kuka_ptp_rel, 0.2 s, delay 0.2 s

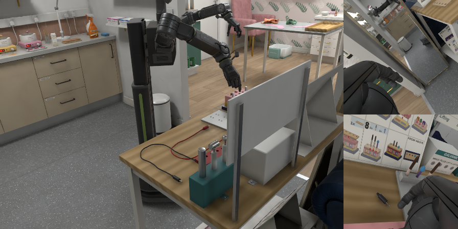R joints -6 117 -14 123 60 -64 132, 430 -474 978, 25 7 -97, 22 -98 -1, 21, tips 12 16 105, 13 63 105, 5 36 62, -8 34 55, -18 33 50. L joints 100 66 -83 103 101 -68 -6, 522 249 1090, 0 0 -100, -72 70 0, 77, tips 13 5 105, 20 -84 106, 5 -84 106, -8 -34 55, -18 -33 50. Torso joints 699. Base. Camera 180 -1822 1495, -5 90 -43, 100 3 -6

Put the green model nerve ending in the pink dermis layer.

R: PTP_REL {A1 -2.75, A2 1.89, A3 0.12, A4 -2.93, A5 3.29, A6 -0.98, A7 4.79}
R: GRIP(21.6)
L: PTP_REL {A1 -0.05, A2 0.03, A3 -0.02, A4 0.02, A5 -0.01, A6 0.06, A7 -0.03}
L: GRIP(76.6)
